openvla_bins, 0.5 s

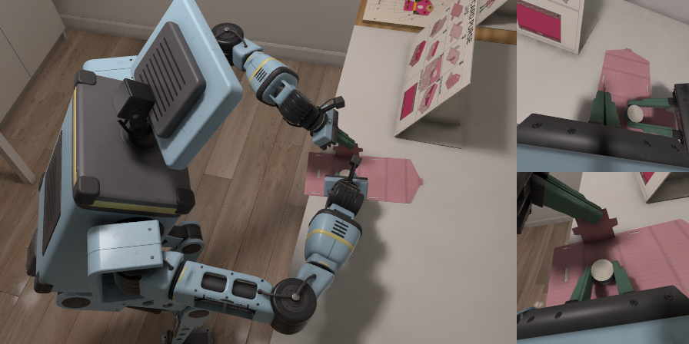R 245 13 1470, 16 -27 95, 99 7 -15, 35. L 257 -80 1473, 76 43 48, -13 83 -54, 1. Base. Camera 2050, -8 -55 -83

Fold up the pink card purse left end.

128 125 123 128 128 128 0 128 128 128 128 128 128 0 128 128 128
